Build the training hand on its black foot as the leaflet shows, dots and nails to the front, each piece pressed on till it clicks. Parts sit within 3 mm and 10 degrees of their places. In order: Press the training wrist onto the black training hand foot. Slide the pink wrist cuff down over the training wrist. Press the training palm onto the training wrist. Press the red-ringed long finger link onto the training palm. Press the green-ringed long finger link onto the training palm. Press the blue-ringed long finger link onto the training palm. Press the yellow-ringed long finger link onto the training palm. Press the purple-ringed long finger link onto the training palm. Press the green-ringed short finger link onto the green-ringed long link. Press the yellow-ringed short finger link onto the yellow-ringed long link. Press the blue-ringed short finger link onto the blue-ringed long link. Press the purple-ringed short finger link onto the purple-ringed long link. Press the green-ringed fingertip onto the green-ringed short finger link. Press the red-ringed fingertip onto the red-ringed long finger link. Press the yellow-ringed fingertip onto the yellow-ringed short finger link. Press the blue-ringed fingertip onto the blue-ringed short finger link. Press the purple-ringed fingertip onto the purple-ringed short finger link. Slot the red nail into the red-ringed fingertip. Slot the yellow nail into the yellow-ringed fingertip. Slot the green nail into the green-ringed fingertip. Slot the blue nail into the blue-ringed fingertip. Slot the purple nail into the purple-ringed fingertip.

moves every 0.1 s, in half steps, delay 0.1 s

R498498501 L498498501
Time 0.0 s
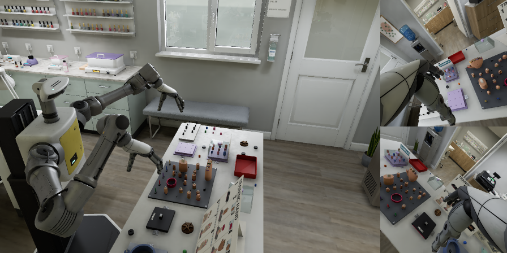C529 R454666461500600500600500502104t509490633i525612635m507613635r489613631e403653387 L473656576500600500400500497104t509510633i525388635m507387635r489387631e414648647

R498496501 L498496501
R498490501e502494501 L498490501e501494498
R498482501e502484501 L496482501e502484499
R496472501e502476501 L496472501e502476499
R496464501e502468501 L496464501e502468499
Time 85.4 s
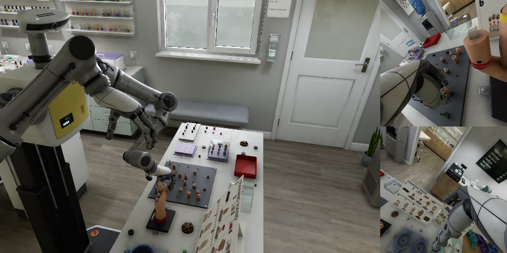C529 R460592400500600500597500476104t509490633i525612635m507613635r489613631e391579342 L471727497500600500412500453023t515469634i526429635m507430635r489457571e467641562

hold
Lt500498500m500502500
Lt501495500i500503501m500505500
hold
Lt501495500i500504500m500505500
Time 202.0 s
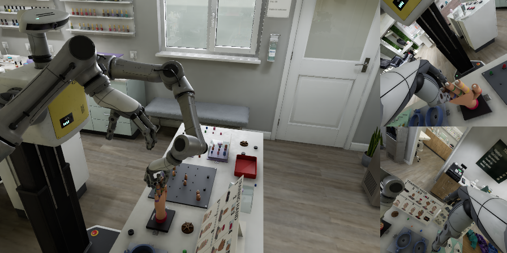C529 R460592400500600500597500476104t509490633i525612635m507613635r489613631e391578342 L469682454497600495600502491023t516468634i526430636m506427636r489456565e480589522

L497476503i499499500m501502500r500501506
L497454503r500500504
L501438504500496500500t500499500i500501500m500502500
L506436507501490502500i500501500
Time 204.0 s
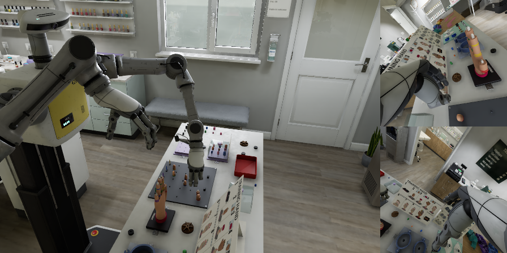C529 R460592400500600500597500476104t509490633i525612635m507613635r489613631e391578342 L504698478498600498485501599022t515468634i526430636m507430635r489457571e480593567

L518558553501424498500
L516558554501424498500
L516558554503426497500
L515554550503432497500e498536492
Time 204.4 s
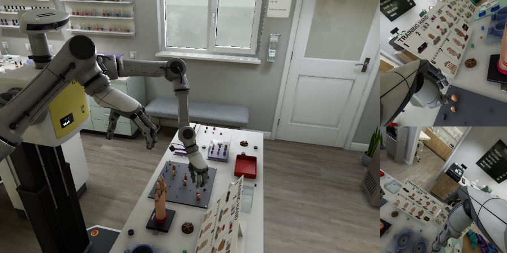C529 R460592400500600500597500476104t509490633i525612635m507613635r489613631e391578342 L510711491499600499432500573022t515468634i526430636m507430635r489457571e478600572

L510542539501444498500
L506526523501464498500
L501512512501484498500
hold
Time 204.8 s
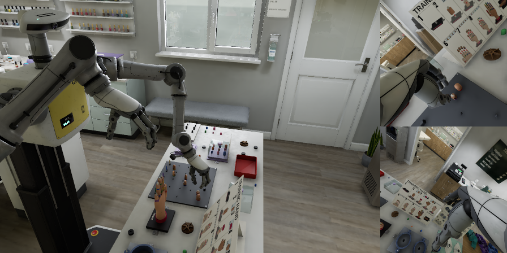C529 R460592400500600500597500476104t509490633i525612635m507613635r489613631e391578342 L512718496500600499414500551022t515468634i526430636m507430635r489457571e478605571

L498500501502498499500
hold
L498498501500500500500
hold
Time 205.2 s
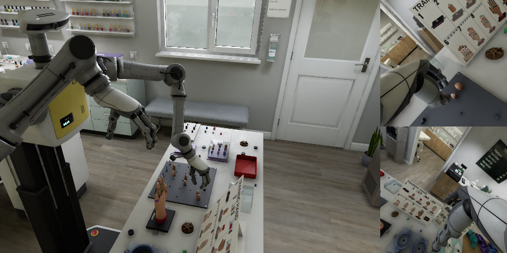C529 R460592400500600500597500476104t509490633i525612635m507613635r489613631e391578342 L512718496500600500414500550022t515468634i526430636m507430635r489457571e478605571

hold
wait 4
L498498499
hold
hold
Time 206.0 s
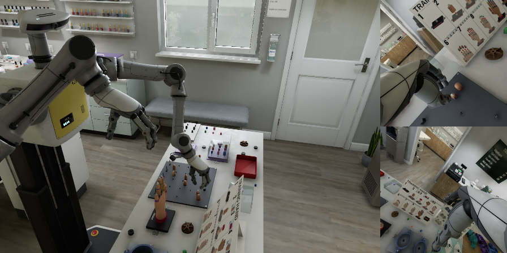C529 R460592400500600500597500476104t509490633i525612635m507613635r489613631e391578342 L511718496500600500414500550022t515468634i526430636m507430635r489457571e478605571

hold
L496498501
L494498502
L494498500500502500500
L494500500
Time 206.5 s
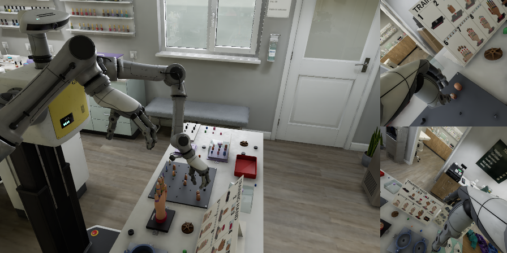C529 R460592400500600500597500476104t509490633i525612635m507613635r489613631e391578342 L511718496500600500414500551022t515468634i526430636m507430635r489457571e478605571

hold
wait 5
L499500502
L499504502
L499518502
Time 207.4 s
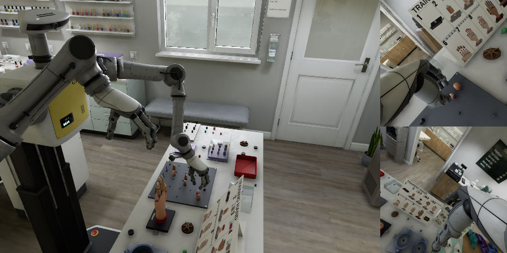C529 R460592400500600500597500476104t509490633i525612635m507613635r489613631e391578342 L511718496500600500414500551022t515468634i526430636m507430635r489457571e478606571

L499530502
L499538502e496536486
L499540502
L499534502
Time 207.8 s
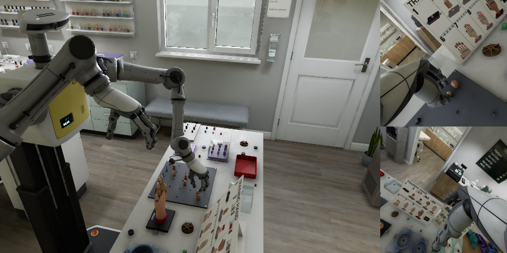C529 R460592400500600500597500476104t509490633i525612635m507613635r489613631e391578342 L511725496500600500414500551022t515468634i526430636m507430635r489457571e477612569

L496524501
L499512502
L499506502
hold
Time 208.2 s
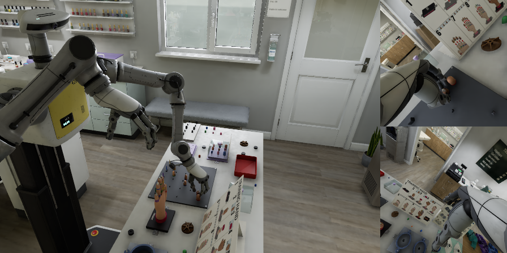C529 R460592400500600500597500476104t509490633i525612635m507613635r489613631e391578342 L511730496500600500414500551022t515468634i526430636m507430635r489457571e476616569

hold
L498498501t500499500i500502500m500501500
Lt501496500i500505500m500505500
Li500505500
Lt501496500i500506500m500505500
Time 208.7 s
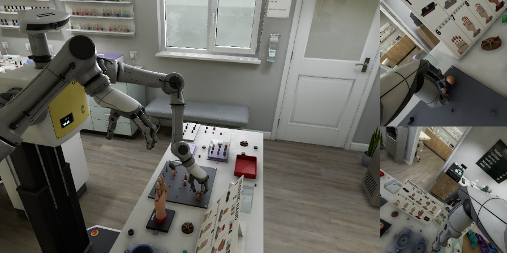C529 R460592400500600500597500476104t509490633i525612635m507613635r489613631e391578342 L511730496500600500414500551017t516466634i526433636m507433635r489457571e476616569

Lt501496500i500506500m500505500
Lt501496500i500506500m500505500
Lt500501500i500506500m501500500
Lt500499500m500501500
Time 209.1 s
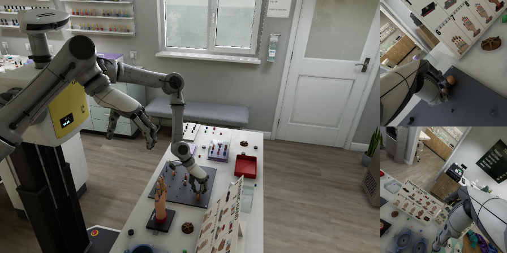C529 R460592400500600500597500476104t509490633i525612635m507613635r489613631e391578342 L511730496500600500414500551009t516464635i526440636m507437636r489457571e476616569

Lt501494499i499502499m500503499r500500499
Lt501492498r500500497
Lt501492498i499502499m500504498
L499496502t501493498r500500497
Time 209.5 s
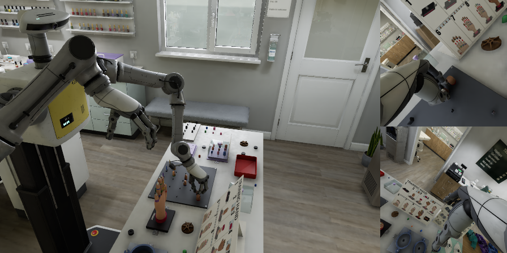C529 R460592400500600500597500476104t509490633i525612635m507613635r489613631e391578342 L511730496500600500414500551008t516463635i526440636m507437636r489457570e476616569

L499494502m500505498r500500497
L498488501
L498482501r500499498
L498472501
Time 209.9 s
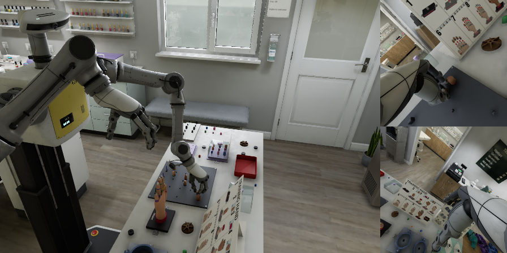C529 R460592400500600500597500476104t509490633i525612635m507613635r489613631e391578342 L511729496500600500414500551007t516463634i526441636m507438636r489457566e476615569

L499468502
L498472501
L498482501e506482492
L499490502
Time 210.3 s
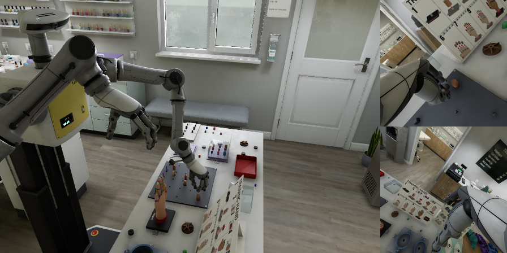C529 R460592400500600500597500476104t509490633i525612635m507613635r489613631e391578342 L511723496500600500414500551007t516463634i526441636m507438636r489456566e477611571

hold
hold
hold
L495494497
L491484490
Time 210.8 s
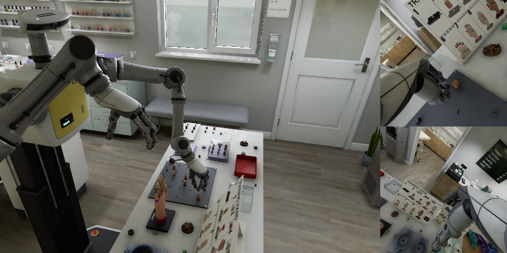C529 R460592400500600500597500476104t509490633i525612635m507613635r489613631e391578342 L511722496500600500414500551007t516463634i526441636m507438636r489456566e478609570

L482460472500498500500
L471438454500496500500
L466422441500496500500r500499499e517442456
L462416436500496500500t501492498i499504498r500499498e517434448
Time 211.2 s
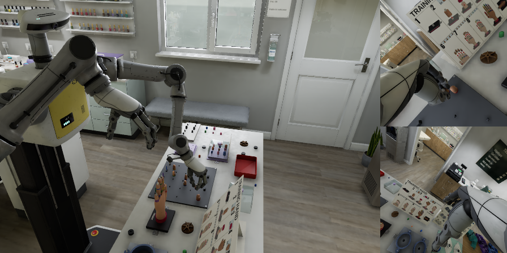C529 R460592401500600500597500476104t509490633i525612635m507613635r489613631e391578342 L508715490500600500413500550007t516463634i526441636m507438636r489456566e479604567

L460412434500496500500e516434442
L460414436502494499500t501491498m499505498r500500498e511434441
L460414436e507436440
L460412436500496500500r500499499e503436441
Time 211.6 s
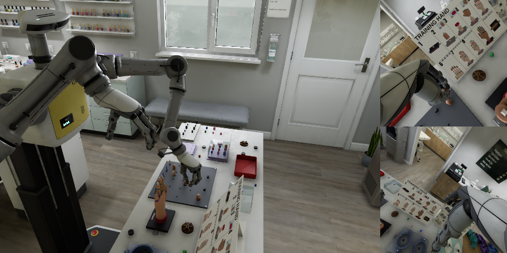C529 R460592400500600500597500476104t509490633i525612635m507613635r489613631e391578342 L499696475500600500411500546007t516463635i526441635m507438636r489455563e482587554

L458416437500496500500r500499499e499434436
L457422439500496500500
L447434442500496500500
L438444446500494500500t501493498
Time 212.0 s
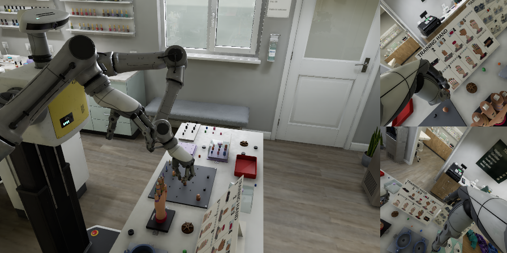C529 R460592400500600500597500476104t509490633i525612635m507613635r489613631e391578342 L491679462501600499410501544007t516462635i526441635m506438636r489454562e482575543

L421460453t501492498e489474428
L408478456500496500500e490488424
L410498466500496500500t501492497e492508430
L425516475t501492497e492526438
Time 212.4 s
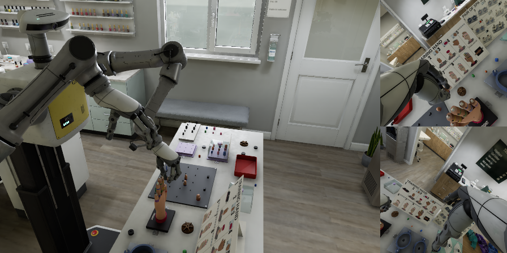C529 R460592400500600500597500476104t509490633i525612635m507613635r489613631e391578342 L474673452501600499409501541007t516462635i526441635m506438636r489454562e480572528

L455534487
L481542497t501493498i500503499
L497534503t500494499r500501501
L499518502500500500500t500494499
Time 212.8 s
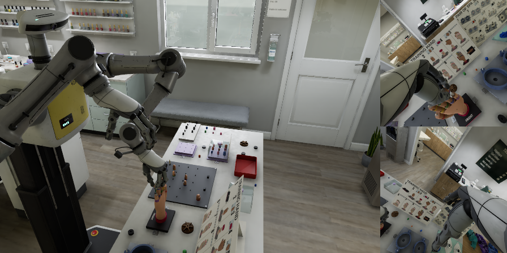C529 R460592400500600500597500476104t509490633i525612635m507613635r489613631e391579342 L466679449501600500408501540007t516462634i526441635m506438636r489454562e480578523

Lt500494499r500501502
Lt500493498m500504498
L497498503
hold
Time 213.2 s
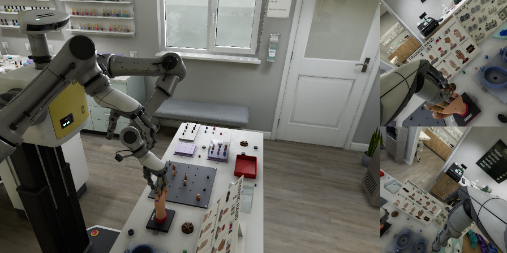C529 R460592400500600500597500476104t509490633i525612635m507613635r489613631e391579342 L466681449501600500408501540007t516463635i526441635m506438636r489455564e480581523

hold
hold
L499498504
L499498504
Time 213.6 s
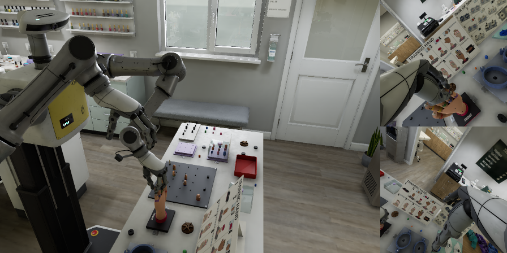C529 R460592400500600500597500476104t509490633i525612635m507613635r489613631e391579342 L466681449501600500408501540007t516463635i526441635m506438636r489455564e480581523

hold
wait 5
L498500501
L499502498502502499500
L499502496504502499500
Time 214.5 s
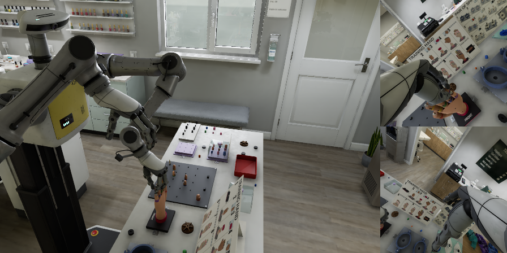C529 R460592400500600500597500476104t509490633i525612635m507613635r489613631e391579342 L466681449501600500408501540007t516463635i526441635m506438636r489455564e480581522

hold
L498500499502502499500
hold
hold
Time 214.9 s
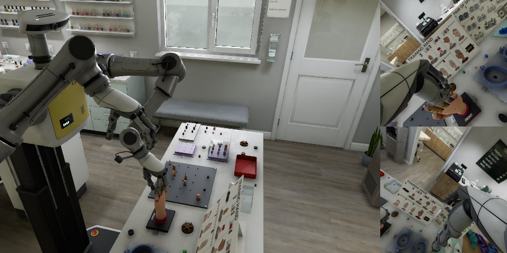C529 R460592400500600500597500476104t509490633i525612635m507613635r489613631e391579342 L466682448501600502409500541007t516463635i526441635m506438636r489455564e479581521

hold
hold
hold
L499498502
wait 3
L499500502
L499506502500502500500
L498510501
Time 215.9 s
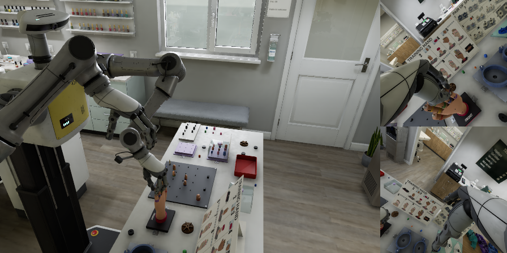C529 R460592400500600500597500476104t509490633i525612635m507613635r489613631e391579342 L466683448501600502409500542007t516463635i526441635m506438636r489455564e479581521

L498512501e501508498
L499510502e498508494
L499508502e499508496
L499504502e499506498
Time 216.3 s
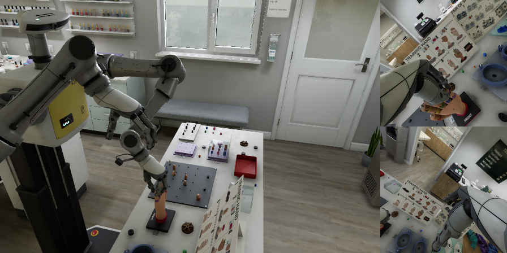C529 R460592400500600500597500476104t509490633i525612635m507613635r489613631e391579342 L466685448501600502409500542007t516463635i526441635m506438636r489455564e479583520

hold
hold
hold
hold
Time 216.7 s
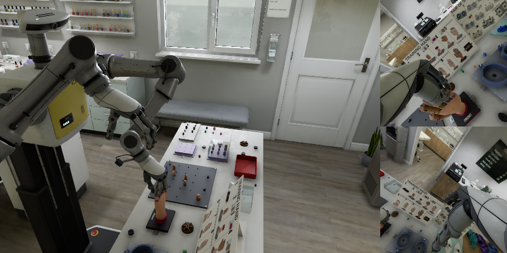C529 R460592400500600500597500476104t509490633i525612635m507613635r489613631e391578342 L466685448501600502409500542007t516463635i526441635m506438636r489455564e479583520

Lt501489497i499504499m500506498
Lt502483494i498506498m500509496r500500499
L499502502t502482494i498507498r500499498
L499504502t502482494
L499508502t502482493i498508497m499510495r500499498
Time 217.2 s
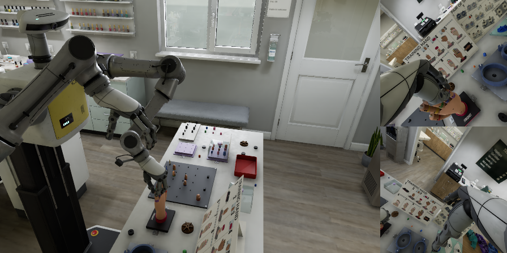C529 R460592400500600500597500476104t509490633i525612635m507613635r489613631e391578342 L466685448501600502409500542005t517462634i526442636m507438636r489455563e479583520

L499514502t502479492m499511495r500499498
L499514504t502477491i497509496m499512495
L499516504t502476491
Lt502477491m500512495
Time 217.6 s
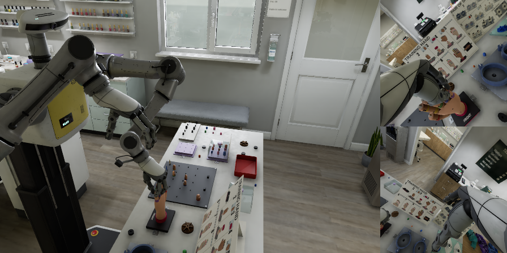C529 R460592400500600500597500476104t509490633i525612635m507613635r489613631e391579342 L466686448501600502409500543004t517461634i525443635m506439635r489453560e479584520

Lt502477492i498510496
Lt502477492
Lt502477491
L499512504t502477491
L499506504t502477491
L499502504t502477491
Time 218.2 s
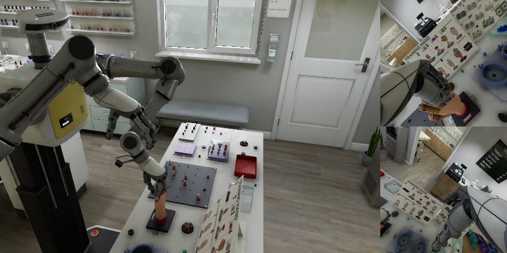C529 R460592400500600500597500476104t509490633i525612635m507613635r489613631e391579342 L466686448501600502409500542004t517461634i526443635m507438635r489453560e479584520

L499496504t502477492
L499492502t502477492
L499492502t502477491
Lt502484494i498507497m499509496
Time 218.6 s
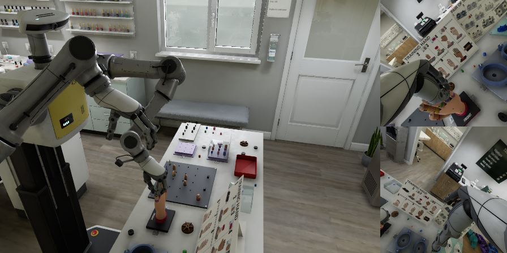C529 R460592400500600500597500476104t509490633i525612635m507613635r489613631e391579342 L466686448501600502409500542005t517461634i526443635m507438636r489453560e479584520

Lt502481493i498508497m499510495
Lt502479492i497509496m499511494
Lt502483494i498508497m500509496
L499496502t500494498i499502499m500503499
Lt500501500i500499500m500499500
L499498502i500499500
Lt500501500i500499500m500499500
L499500502i500499500m500499500
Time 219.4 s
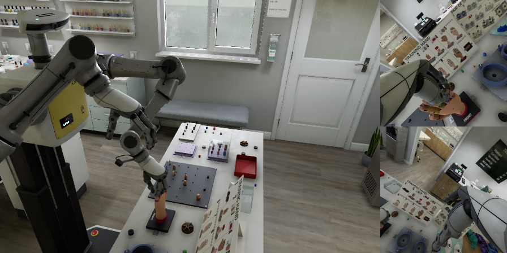C529 R460592400500600500597500476104t509490633i525612635m507613635r489613631e391578342 L466686448501600502409500542009t516464635i526441635m506437636r489453560e479584521

L499502502t500502500i500497500m500497500
L499500504t499506499i500491499m500493499r500501503
L499498504t499507500i500490500r500501506e499494498
L499492502t499504500m500496500
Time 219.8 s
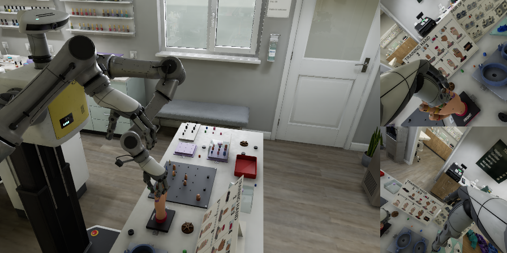C529 R460592400500600500597500476104t509490633i525612635m507613635r489613631e391578342 L467686448501600502409500542020t515469634i526434635m507431635r489454563e479583521

L496484501t500499500m500499500r500501506
L497464503t500498500r500502505
L497442505500502500500t500499500r500502504e499450513
L499432511500506500500e497442519
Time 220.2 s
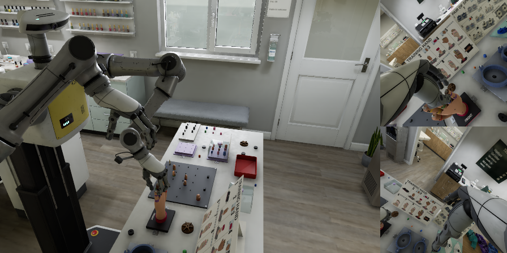C529 R460592400500600500597500476104t509490633i525612635m507613635r489613631e391578342 L466679448501600502410500543022t515469634i526430635m507430635r489456570e479577522

L501436520500514500500r500500501e500440537
L505452540501530502500e504452569
L510466560501544502500e508464601
L512484577501558502500e508478630
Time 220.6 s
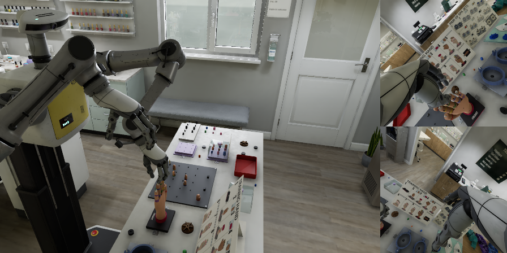C529 R460592400500600500597500476104t509490633i525612635m507613635r489613631e391578342 L467669455501600502420500559023t515469634i526430635m507430635r489456571e480567535

L514496590499568502500e499486643
L513508594499572502500e490492641
L512514590501574502500
L511526586501574504500
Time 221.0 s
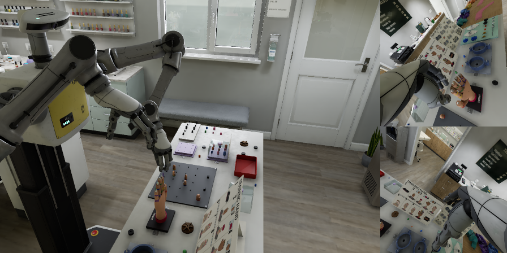C529 R460592401500600500597500476104t509490633i525612635m507613635r489613631e391578342 L471669472502600501458500591023t515469634i526430635m507430635r489456571e478565562

L511534582501574504500
L511546580501574504500
L512554575501572502500
L511560574501572502500
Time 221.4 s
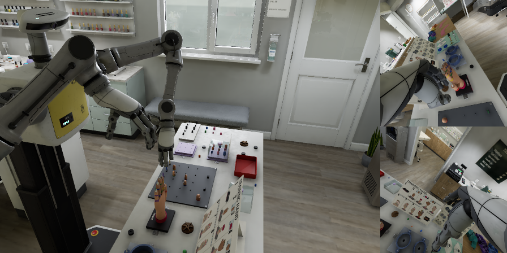C529 R460592400500600500597500476104t509490633i525612635m507613635r489613631e391578342 L473678488502600501509499600023t515469634i526430635m507430635r489456571e475568576

L511564574501574504500
L509564572501574504500
L508564570501574502500e511556489
L510562568501572502500e509566495
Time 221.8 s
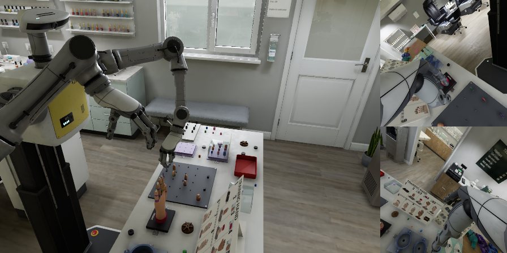C529 R460592400500600500597500476104t509490633i525612635m507613635r489613631e391578342 L475689500501600500552500586023t515469634i526430635m507430635r489456571e476574578

L510564570502572501500e507582496
L509564572504572501500e508576490
Re504504501 L509564572504574501500e510566475
L508564570502574501500e509564471
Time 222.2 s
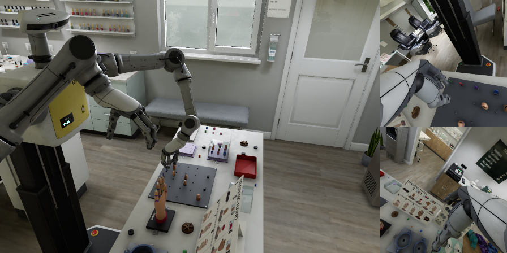C529 R460592401500600500597500476104t509490633i525612635m507613635r489613631e391579342 L478703516501600500590500543023t515469634i526430635m507430635r489456571e477591577

L510562568502574501500e508558467
L509560564502568499500e507550465
L507552556502562499500e503546472
L503538541502542499500e501538481
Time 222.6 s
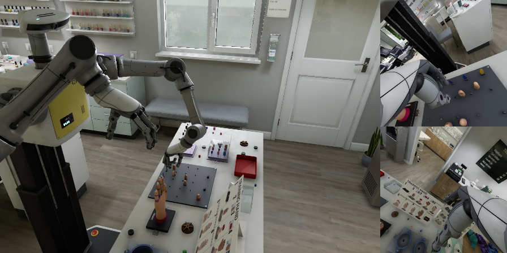C529 R460592400500600500597500476104t509490633i525612635m507613635r489613631e391578342 L480714528500600499600500501023t515469634i526430635m507430635r489456571e478599573

L502520522502524499500e501522487
L499508511e502514491
hold
hold
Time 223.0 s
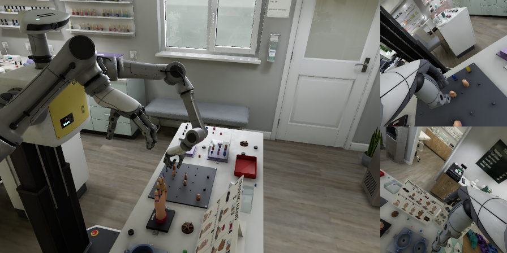C529 R460592400500600500597500476104t509490633i525612635m507613635r489613631e391579342 L480718532500600499599500486023t515469634i526430635m507430635r489456571e478603572

hold
hold
L498498501
L498498499
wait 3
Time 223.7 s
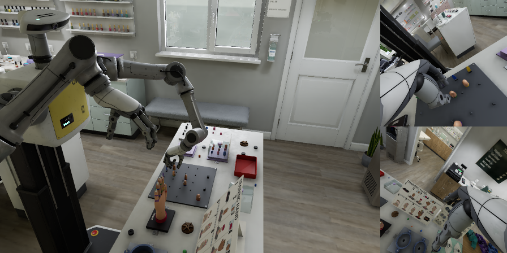C529 R460592400500600500597500476104t509490633i525612635m507613635r489613631e391579342 L480718532500600500599500486023t515469634i526430635m507430635r489456571e478603572

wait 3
L497502503
L495506503
L493518506500502500500
L493530506
L495540505
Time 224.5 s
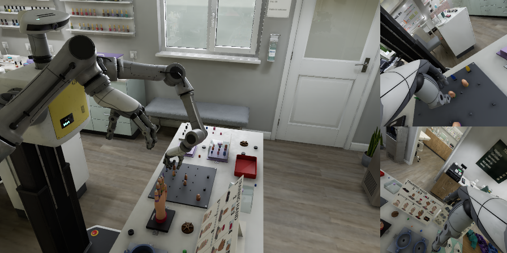C529 R460592400500600500597500476104t509490633i525612635m507613635r489613631e391579342 L479722532500600500599500485023t515469634i526430635m507430635r489456571e478606571

L497542503
L498536501
L498526501
L498514501
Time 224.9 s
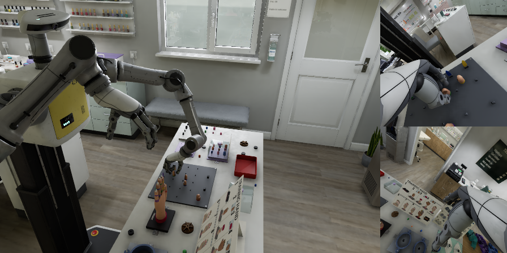C529 R460592400500600500597500476104t509490633i525612635m507613635r489613631e391579342 L479729533499600500599501485023t515469634i526430635m507430635r489456571e477612570

L496506501
hold
hold
Lt500498500i500502500m500501500
Lt501495500i500505500m500504500
